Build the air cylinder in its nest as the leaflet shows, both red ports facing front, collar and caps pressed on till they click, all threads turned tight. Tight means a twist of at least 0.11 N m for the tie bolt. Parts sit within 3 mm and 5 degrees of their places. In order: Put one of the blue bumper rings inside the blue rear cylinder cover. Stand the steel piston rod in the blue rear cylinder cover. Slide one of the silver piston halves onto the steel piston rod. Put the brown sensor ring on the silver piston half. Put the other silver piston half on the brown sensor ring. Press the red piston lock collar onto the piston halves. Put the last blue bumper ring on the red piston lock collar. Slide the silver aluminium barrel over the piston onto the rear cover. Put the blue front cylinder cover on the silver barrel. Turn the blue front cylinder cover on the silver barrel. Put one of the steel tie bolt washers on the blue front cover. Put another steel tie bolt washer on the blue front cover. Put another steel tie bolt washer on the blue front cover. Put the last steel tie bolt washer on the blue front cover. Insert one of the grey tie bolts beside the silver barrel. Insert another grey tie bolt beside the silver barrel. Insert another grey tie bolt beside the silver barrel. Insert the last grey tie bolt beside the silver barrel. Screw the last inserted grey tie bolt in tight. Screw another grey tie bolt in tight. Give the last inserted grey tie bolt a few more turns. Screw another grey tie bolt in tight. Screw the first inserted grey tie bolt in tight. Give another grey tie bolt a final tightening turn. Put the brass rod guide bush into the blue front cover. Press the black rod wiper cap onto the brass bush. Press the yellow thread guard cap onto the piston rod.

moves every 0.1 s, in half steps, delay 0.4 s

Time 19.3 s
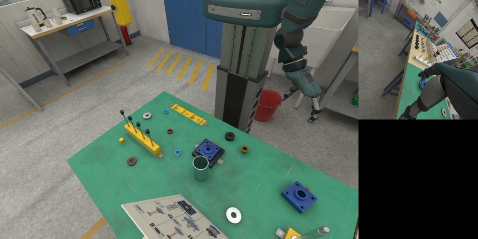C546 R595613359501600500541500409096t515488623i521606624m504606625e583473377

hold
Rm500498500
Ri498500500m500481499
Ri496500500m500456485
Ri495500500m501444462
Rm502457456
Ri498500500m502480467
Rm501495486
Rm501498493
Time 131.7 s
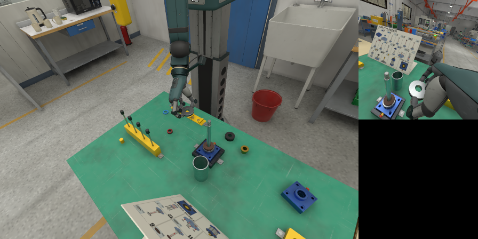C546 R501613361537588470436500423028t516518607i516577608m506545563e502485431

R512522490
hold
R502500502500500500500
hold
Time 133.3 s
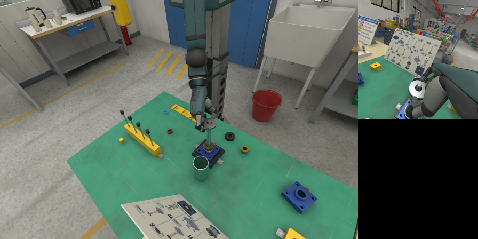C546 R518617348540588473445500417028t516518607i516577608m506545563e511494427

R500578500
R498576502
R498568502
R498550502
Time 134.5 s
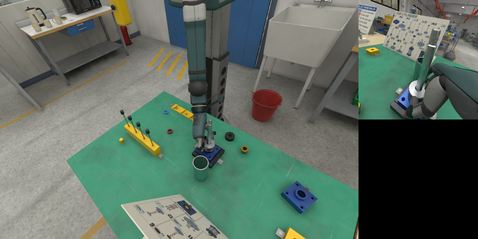C546 R518647348540588473445500417028t516518607i516577608m506545563e511523425

Rt499497501i500502501
Rt499495503i500504504
Rt499493507i500506507m500499504
R498498500t499495506i499504506m500498507
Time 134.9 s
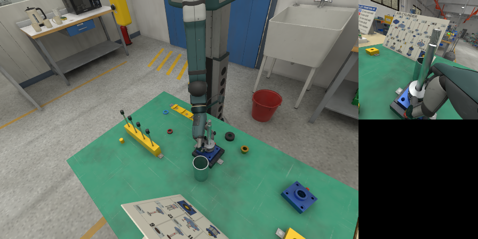C546 R518647348540588473445500417028t517518607i516577608m506545563e511523425

R486486508500502500500i499501502m500499509
R468472522500506500500
R462464526500506500500m500501505
R466464524502506500500
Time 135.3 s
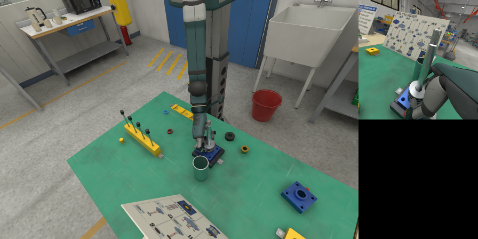C546 R518647348540588473445500417035t516513610i516582612m506544563e511523425

R478476516502504500500t500500499m500500502
hold
hold
hold
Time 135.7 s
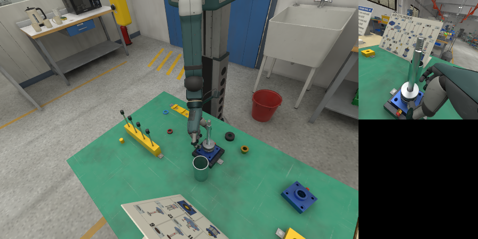C546 R513642351539588472442500419038t515510614i515583614m506543572e508517425

hold
R482506516500504500500t501506494i502492493
R464516536500508500500i502490493
R445524551498512500500i501496495
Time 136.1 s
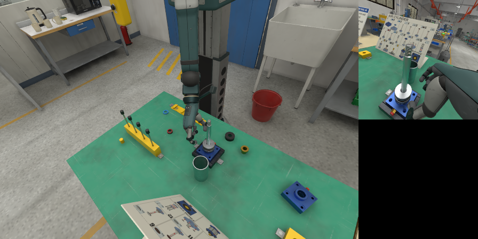C546 R510639353538588472440500420038t515511613i515583614m506543574e506513425

R433528561500514500500t500503498i500498499
R429530567500516500500t501505499i500498500
R429532569500516500500t500502499i500497499
R427532569500518500500t500503500i500498500
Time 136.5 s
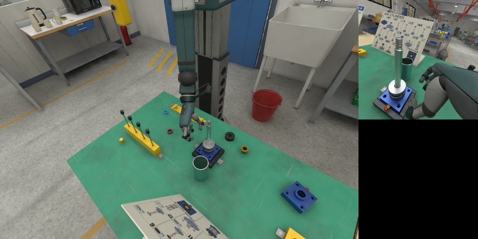C546 R505641358537588470437500422028t516516608i517575608m506543574e504513425

R425532567500518500500t500501499i500498499
R427532567500518500500t500503499i500497499m500500498
R431528561500518500500t500499500i500499500m500501500
R445522549500514500500t501500501i500501501m500500501
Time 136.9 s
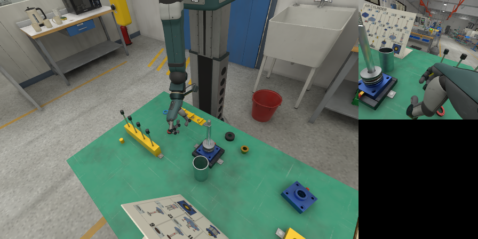C546 R489648372534588466429500430024t516519607i517573607m506543574e495516427

R462516536500510500500m500500501
R478508520
hold
R496500500500500500500
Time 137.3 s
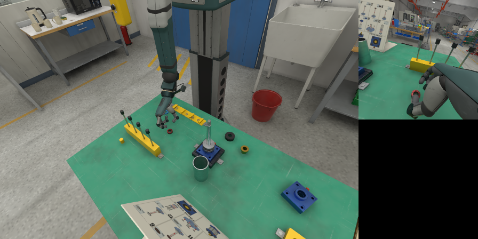C546 R475654385529587461420500440022t516521606i517571607m506544573e484521430

hold
R500502498
R506516486500496500500
R514532472500494500500
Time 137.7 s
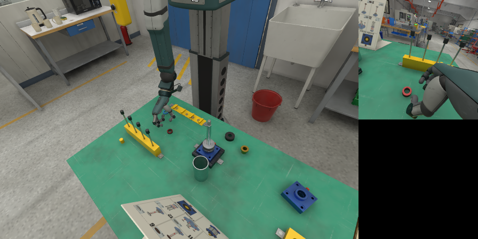C546 R471656388527588460418500443022t517521607i517572608m506544574e480523432

R516538470500494500500
R514534474500494500500
R508520486
R504506496
hold
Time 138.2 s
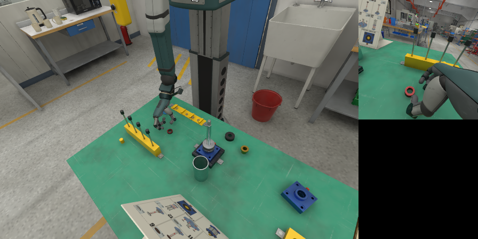C546 R472658386528588461419500442022t517521607i517572608m506544574e482527432

hold
Rt500506499i500495500
hold
Ri501495500
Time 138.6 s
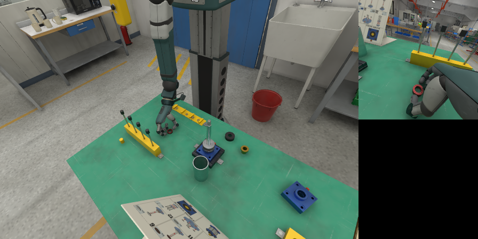C546 R474664381529588462421500439022t517521607i517572608m506544574e484532432

Rt500502500i501495500
Ri501495500
R498500500t500501500i500499500
R498502500t500499499i500498498
Rt500503498i500496497m500500497
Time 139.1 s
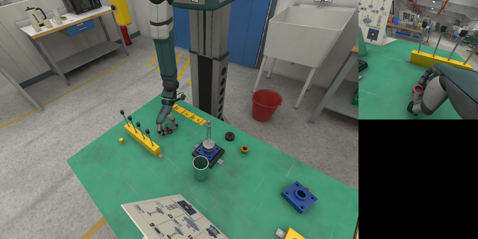C546 R475664381529588462421500439015t517526606i517568608m506544574e484532432

R500504500t500505498i501494497
Rm500500497
Rt500506498i501493498m500500497
Ri501492498m500500497
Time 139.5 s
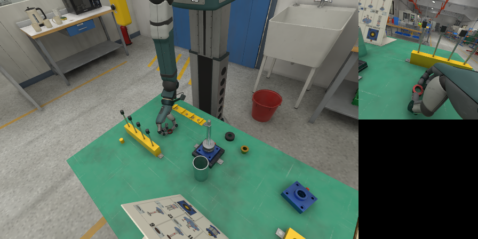C546 R474664381529588462421500439013t517526606i518565608m506544574e484532432

Rm500500497
R500504500m500500497
hold
R502504500m500500497
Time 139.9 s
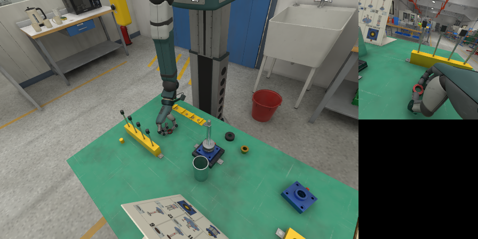C546 R474664381529588462421500439012t518527606i518565607m506544571e484532432

hold
R500500500m500500497
R500494500
R500486500
R502470498m500501499
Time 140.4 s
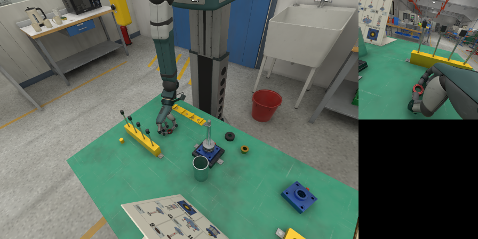C546 R474664381529588462421500439012t518527606i517565608m506544566e484532432

R506452494500498500500
R522432482500494500500
R538418468500490500500
R550412459502488500500
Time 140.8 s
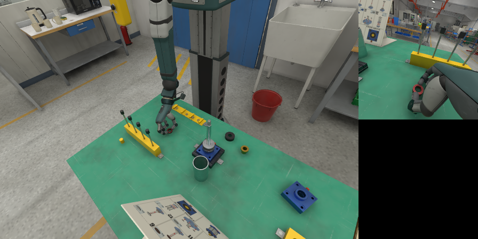C546 R474662381529588462421500439012t518527607i517565608m506544563e484531432

R555412455502486498500
R557414453500486500500
R559414453500486500500
R561414453500488498500
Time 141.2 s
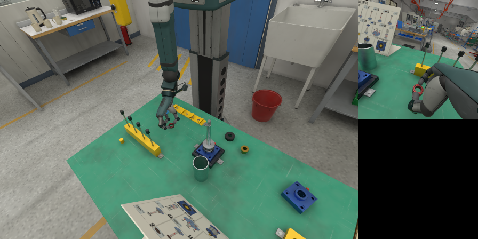C546 R480647377531588463424500435012t518527607i517565608m506545563e486517429

R561416453500488498500
R563420451500486500500
R567428447500486500500
R573442441500486500500
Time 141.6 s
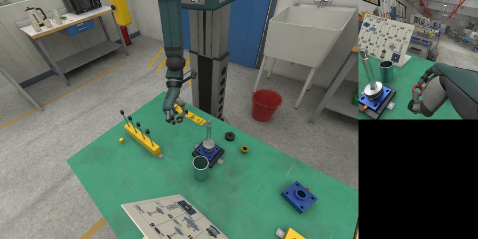C546 R490630368534588467430500429012t518527607i517565608m506545563e495500428

R573460441500486500500
R563486451500488500500
R544506466500492500500
R522510482
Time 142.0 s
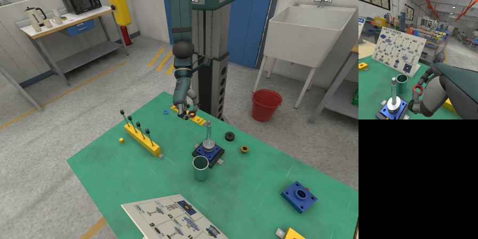C546 R505612356538588470438500422012t518527607i517565608m506545563e503487430

hold
hold
hold
hold
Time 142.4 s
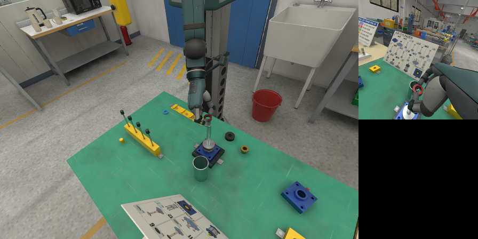C546 R517609347540588474444500417012t518527607i517565608m506545563e510487429

R502510502
R502520502
R502524502
R500524500
R500524502500500500500
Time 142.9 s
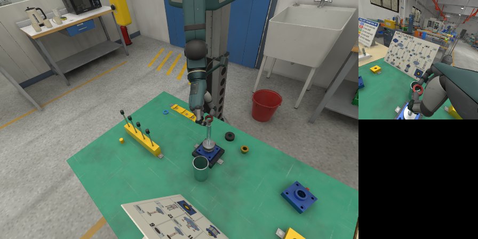C546 R517609347540588474444500417012t518527607i517565608m506545563e511488429

R498524500t499505497
R500524500
R500526500
R500536500
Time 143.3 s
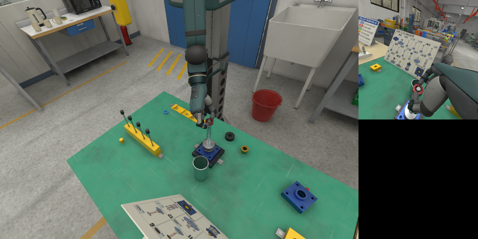C546 R518614347540588474445500417012t518527607i517565608m506545563e511492428

R498550502
R498564502
R498572500
R500572500
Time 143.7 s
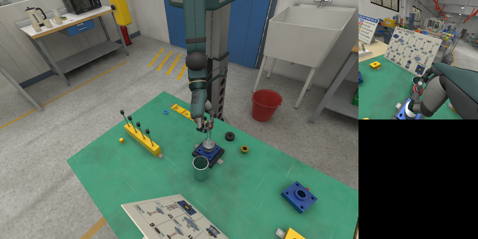C546 R518620347540588474445500417012t517528607i517565608m506545563e511497427

R500564502
R498544502
R498526502
R498512502
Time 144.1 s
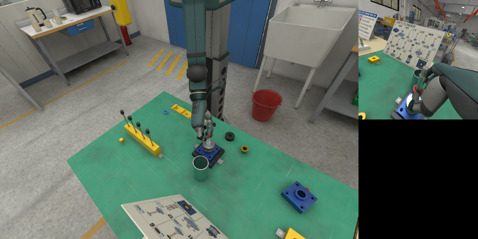C546 R518633347540588474445501417012t517528606i517565608m506545563e511509425

hold
hold
hold
hold
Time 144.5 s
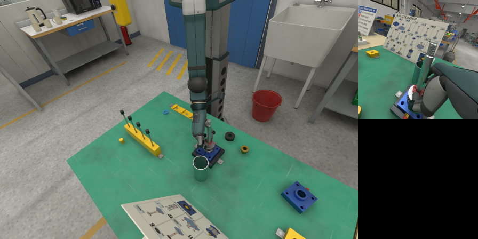C546 R518643347540588474445500417012t517528606i517565608m506545563e511519425

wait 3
R500502500t500510495i503487493m500500501
R500508500t501516492i504482489
R500512500t501517492i504481489
R500514502t501519492i502480489
R500518502m500500499
